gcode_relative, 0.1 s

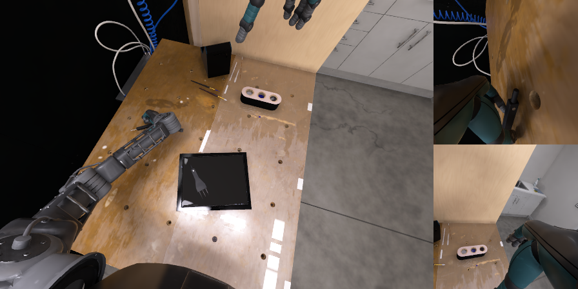R 538 24 559, 5 12 -99, 78 -63 -4, 96, tips 15 -12 123, 21 106 124, 4 106 125, -13 107 122. L 479 474 12, -43 62 -66, -82 -57 0, 20, tips 14 -22 124, 15 -71 125, 6 -44 75, -10 -40 66. Camera 213 17 758, 35 11 -93, 30 -95 0

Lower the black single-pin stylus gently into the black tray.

T2 G91 G1 X0.0 Y0.0 Z0.0 A0.0 B0.0 C0.0 S19.9
